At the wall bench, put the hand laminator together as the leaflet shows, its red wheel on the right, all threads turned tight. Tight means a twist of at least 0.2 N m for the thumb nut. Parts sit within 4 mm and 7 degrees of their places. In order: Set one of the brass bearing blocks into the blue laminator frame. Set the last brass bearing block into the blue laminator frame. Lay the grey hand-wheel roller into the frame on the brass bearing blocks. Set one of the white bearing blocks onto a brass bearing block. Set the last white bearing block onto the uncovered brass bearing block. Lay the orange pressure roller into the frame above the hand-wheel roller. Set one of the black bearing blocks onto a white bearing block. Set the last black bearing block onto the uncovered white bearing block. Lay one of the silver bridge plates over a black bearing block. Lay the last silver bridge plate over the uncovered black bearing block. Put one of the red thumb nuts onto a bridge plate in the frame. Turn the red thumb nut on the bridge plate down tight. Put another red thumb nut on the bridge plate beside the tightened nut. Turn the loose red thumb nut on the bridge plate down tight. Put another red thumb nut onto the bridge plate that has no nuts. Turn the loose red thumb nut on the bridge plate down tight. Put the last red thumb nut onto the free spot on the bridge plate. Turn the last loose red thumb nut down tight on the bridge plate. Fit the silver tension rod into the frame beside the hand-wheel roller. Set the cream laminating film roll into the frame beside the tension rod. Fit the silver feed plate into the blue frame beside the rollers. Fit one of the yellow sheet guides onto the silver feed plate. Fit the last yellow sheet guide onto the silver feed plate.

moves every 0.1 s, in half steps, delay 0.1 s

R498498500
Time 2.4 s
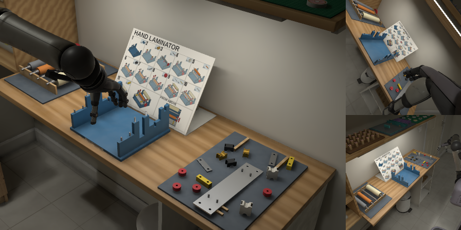C533 R460647473500600500550500587081t513490603i518589604m503590605r489590602e384593480

R498500502
R496502502498506504500
R494508506497514508500e496498502
R491516511493524515500e492496505
R489524517490534521500e486494505
R488530521486544523500e485494507
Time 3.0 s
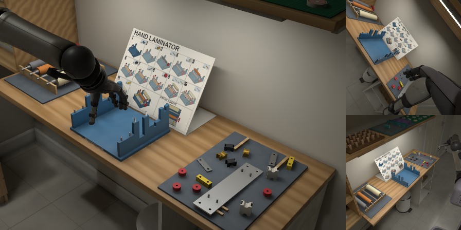C533 R460649474495600499556504583081t513490603i518589604m503590605r489590602e384593481

R488534525482554525500e481494512
R490534529480562522500e477494514
R493532533477568516500e473492514
R495530539478570506500e471492516
R499526542482570497500e469492516
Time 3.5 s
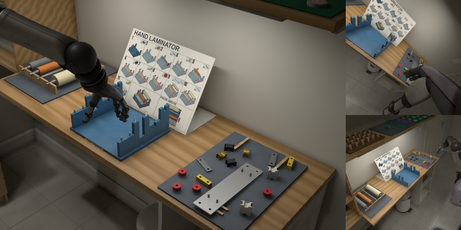C533 R457656479477597492581523555081t513490603i518589604m503590605r489590602e380592483

R504520548485566487500e467492517
R510512553490562481500e469494514
R512506557496554474500e469494514
R513500559502546470500e471494512
R511496559506536469500e473494512
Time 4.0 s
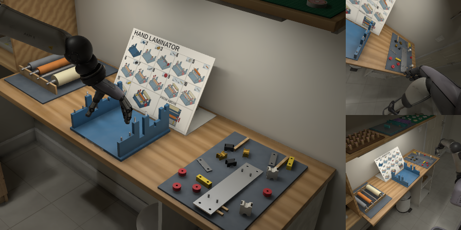C533 R459659488483598492597518515081t513490603i518589604m503590605r489590602e374590486

R508492556510528473500e477496510
R506492548510520477500e483498507
R503492538509514483500e486498503
R500496524505508490500
R499496512504504494500
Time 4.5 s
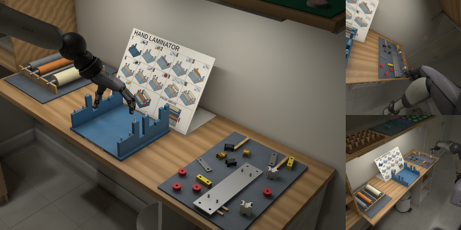C533 R462658498498600499600502498081t513490603i518589604m503590605r489590602e369590488

hold
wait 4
R496498500
R494498500
hold
hold
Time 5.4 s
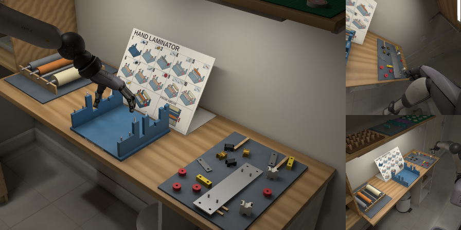C533 R462658499500600500600500497081t513490603i518589604m503590605r489590602e368589488

hold
R498498500
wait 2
R501514508500502500500
R503534516500506500500
R508568531500512500500
R513594543500516500500
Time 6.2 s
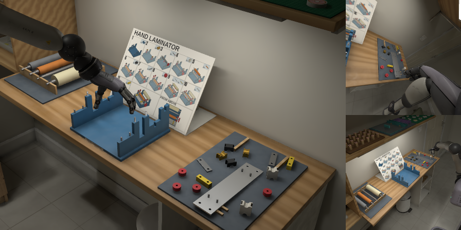C533 R462661500500600500600500496081t513490603i518589604m503590605r489590602e369590489

R518616551500520500500
R518626555500522500500
R518632555500524500500
R518632557500522498500
R516630555500522498500
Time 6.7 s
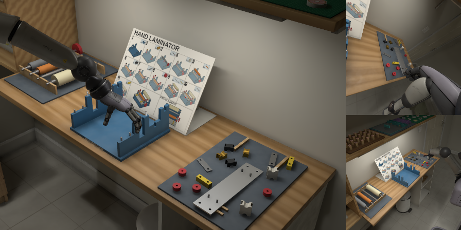C533 R466683510499600500598501482081t513490603i518589604m503590605r489590602e376602504

R516624553500520498500
R511604543500518500500
R508578531502514500500
R503546518
hold
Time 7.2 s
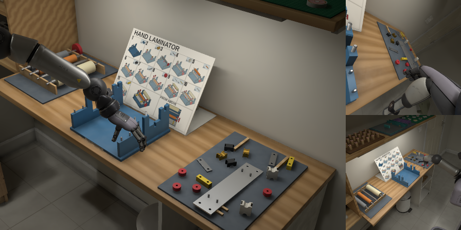C533 R469705519500600500595500470081t513490603i518589604m503590605r489590602e382622517

R498506502
hold
R498498500
hold
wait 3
R498496498
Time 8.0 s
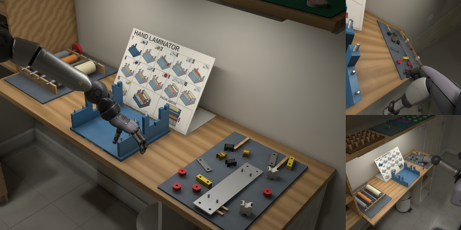C533 R470707520500600500595500469081t513490603i518589604m503590605r489590602e382625518

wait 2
B501498500
B505493500
B511485501
B518476502
B523468502
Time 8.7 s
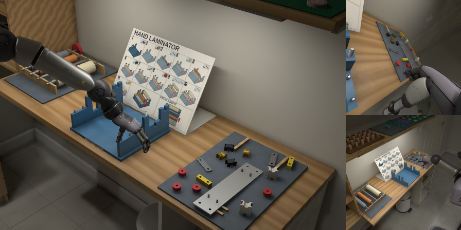C533 R472706520500600500595500469081t513490603i518589604m503590605r489590602e386625518

B528461502
B533455502
B537450503
B539446503
B541443503
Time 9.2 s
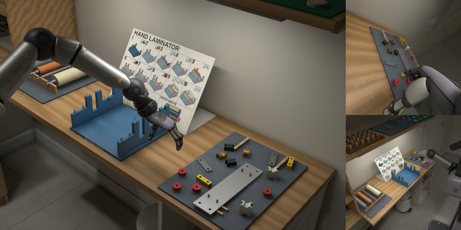C533 R501706525500600500595500470081t513490603i518589604m503590605r489590602e411625522

B542442503
B543442503
B542443503
B540445503
R496496500 B537448503
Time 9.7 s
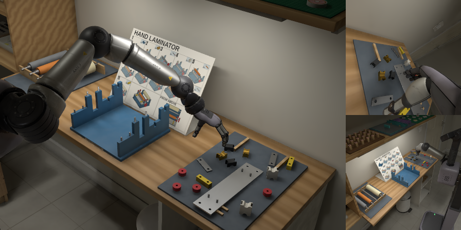C533 R537706532500600500596500471081t513490603i518589604m503590605r489590602e446625527

B534452503
B531458502
B526465502
B520472502
B514480501
